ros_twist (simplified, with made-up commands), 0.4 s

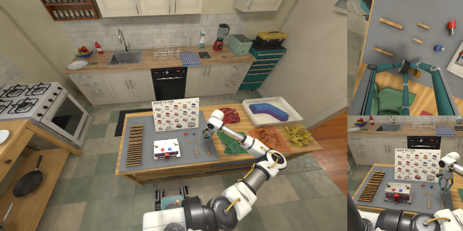R 504 -357 73, -7 3 -100, 98 -16 -7, 14, tips 0 -16 198, 9 8 198, -9 7 198. Base. Camera 86 -20 1001, 60 -6 -80, -11 -99 -1

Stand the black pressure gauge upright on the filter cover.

twist: {linear: {x: 0.026, y: 0.201, z: 0.124}, angular: {x: 0.33, y: 0.72, z: -0.90}}
gripper: {position: 0.000}
thumb: {thumb_x: 0.000, thumb_y: 0.000, thumb_z: 0.000}
index: {index_x: 0.000, index_y: 0.000, index_z: 0.000}
middle: {middle_x: -0.003, middle_y: -0.004, middle_z: 0.000}
cmd_vel: {linear: {x: 0.000, y: 0.000}, angular: {z: 0.000}}
